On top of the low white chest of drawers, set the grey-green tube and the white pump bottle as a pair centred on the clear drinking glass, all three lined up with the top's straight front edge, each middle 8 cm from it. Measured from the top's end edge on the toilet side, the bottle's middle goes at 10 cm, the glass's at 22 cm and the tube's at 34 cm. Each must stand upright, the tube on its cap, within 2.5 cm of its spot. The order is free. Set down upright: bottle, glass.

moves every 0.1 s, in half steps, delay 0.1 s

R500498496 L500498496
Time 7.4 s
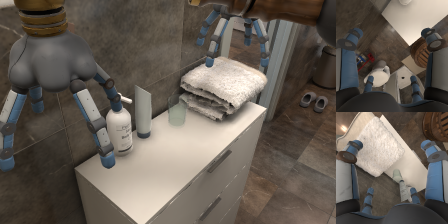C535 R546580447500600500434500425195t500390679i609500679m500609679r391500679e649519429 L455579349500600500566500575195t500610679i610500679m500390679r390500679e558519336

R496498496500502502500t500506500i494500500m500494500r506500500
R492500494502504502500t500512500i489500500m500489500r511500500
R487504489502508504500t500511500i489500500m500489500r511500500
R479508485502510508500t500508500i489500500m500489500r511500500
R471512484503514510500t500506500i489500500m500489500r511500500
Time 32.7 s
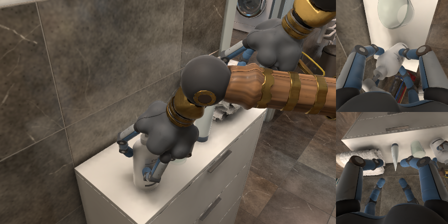C535 R546582405467587537406465499071t500454678i545500679m500545678r455500679e658535429 L489616372465588531594533512063t500539678i543500678m499456678r460500678e616556329

hold
hold
Le494524494
Le493542488
Le491542487
L500500496t500483493i475500490m503523491r523500490e491538487
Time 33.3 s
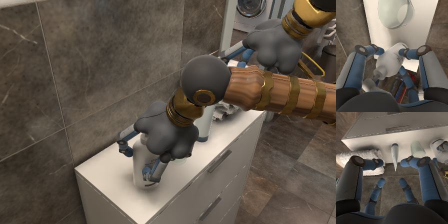C535 R546582405467587537406465499071t500454678i545500679m500545678r455500679e658536429 L489615372465588531594533512063t500539678i543500678m499456678r460500678e615561327

Lt500493497i489500496m501510497r510500496e492526492
L502500496502498500500t500501500i500500501m499500500r499500500
Lt500501500i501500500m500499500
Lt500502500i501500500m500499500r498500500
Lt500502500i501500499m500499500r498501500
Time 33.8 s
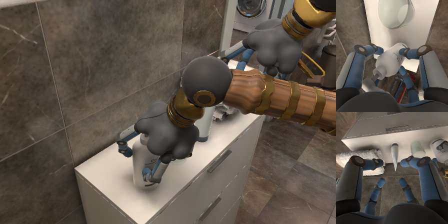C535 R546582405467587537406465499071t500454678i545500679m500545678r455500679e658536429 L489616372464588531593533513068t500541678i546500679m499453679r458499678e615566325

L500498498t500505500i503500499m500497499r495501500
L500484496t500511500i510500499m500490499r489500500
L500466496500502500500t500516500i515500500m500484500r485500500
L502440496t500513500i511500500m501488500r487500500
L504418496m501495500
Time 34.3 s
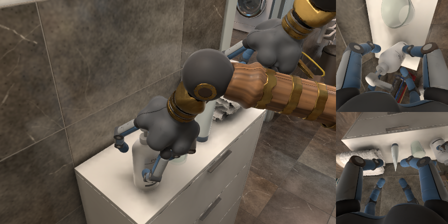C535 R546582405467587537406465499071t500454678i545500679m500545678r455500679e658536429 L489611371465588531594533512094t500555679i557500679m499441678r446500678e615565326

L502404494m500500501e495444522
L502400494
L515404485
L530416472m500501500
L546450457e538480492
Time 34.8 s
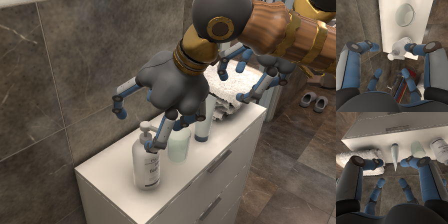C535 R546582405467587537406465499071t500454678i545500679m500545678r455500679e658536429 L492585369465588531594533512101t500560678i560500678m500439679r440500678e615552330

L559486443e553502479
L555504449e549514477
L540506464e535512482
L521506481
L508504492
